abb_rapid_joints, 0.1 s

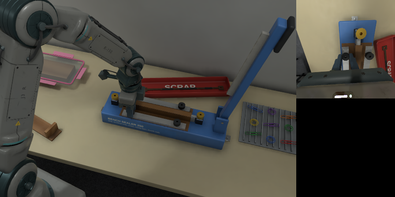R joints -3 25 -20 119 13 38 49, 480 -105 82, 1 -1 -100, 97 26 0, 23. Torso joints 497. Base. Camera -138 -466 951, 60 29 -75, 46 -89 2
MoveAbsJ [-3.2,24.9,-20.5,118.8,13.4,38.0,49.1], vmax, fine, tool0;
g_MoveTo 23.2;
Set_torso [497.1];
Set_base [0.0,0.0,0.0];

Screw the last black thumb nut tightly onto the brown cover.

MoveAbsJ [-8.8,25.8,-27.3,119.1,18.6,38.5,72.4], vmax, fine, tool0;
g_MoveTo 0.0;
